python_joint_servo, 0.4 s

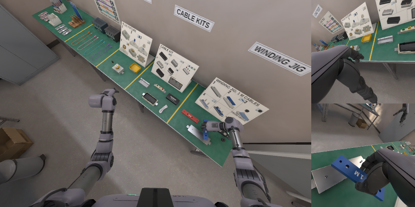R joints -1 33 73 72 -79 -101, 334 -419 79, 1 0 -100, 13 99 0, 32, tips 15 22 124, 23 70 126, 5 69 125, -13 69 122, -32 64 109. L joints 10 8 97 7 -69 1, 537 315 236, 0 0 -100, -100 0 0, 96, tips 15 12 123, 26 -105 124, 5 -106 125, -16 -106 122, -40 -102 103. Torso joints 680. Base. Camera 216 1 968, 36 1 -93, 2 -100 0
right.servo_j([-0.013, 0.581, 1.274, 1.263, -1.381, -1.768])
right.gripper.move(0.032)
right.move_thumb(0.015, 0.022, 0.124)
right.move_index(0.023, 0.070, 0.126)
right.move_middle(0.005, 0.069, 0.125)
right.move_ring(-0.013, 0.069, 0.122)
right.move_little(-0.032, 0.064, 0.109)
left.servo_j([0.168, 0.133, 1.692, 0.125, -1.212, 0.018])
left.gripper.move(0.096)
left.move_thumb(0.015, 0.012, 0.123)
left.move_index(0.026, -0.105, 0.124)
left.move_middle(0.005, -0.106, 0.125)
left.move_ring(-0.016, -0.106, 0.122)
left.move_little(-0.040, -0.102, 0.103)
torso.move(0.680)
base.move(0.000, 0.000, 0.000)

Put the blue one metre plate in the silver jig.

right.servo_j([0.090, 0.415, 1.263, 0.890, -1.823, -2.307])
right.gripper.move(0.018)
right.move_thumb(0.018, 0.054, 0.114)
right.move_index(0.022, 0.052, 0.120)
right.move_middle(0.005, 0.060, 0.122)
right.move_ring(-0.013, 0.063, 0.120)
right.move_little(-0.031, 0.064, 0.109)
left.servo_j([0.167, 0.134, 1.692, 0.126, -1.212, 0.018])
